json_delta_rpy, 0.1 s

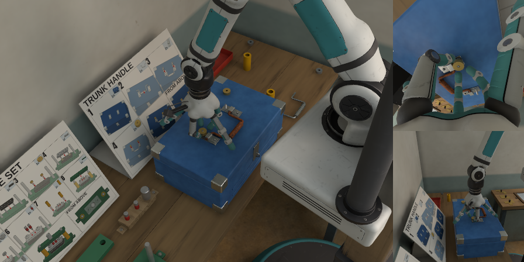R 454 104 180, 0 0 -100, 27 -96 0, 34, tips 0 -25 146, 112 -36 130, 15 20 146, -15 20 147, -113 -36 129. Base. Camera -197 744 1213, 48 -45 -75, -73 -68 -5

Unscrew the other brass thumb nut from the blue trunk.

{"arm": {"grip": 0.19, "thumb": {"thumb_x": 0.0, "thumb_y": 2.5, "thumb_z": -0.1}, "middle": {"middle_x": -1.6, "middle_y": -2.0, "middle_z": 0.0}, "ring": {"ring_x": 1.6, "ring_y": -2.5, "ring_z": 0.0}}}
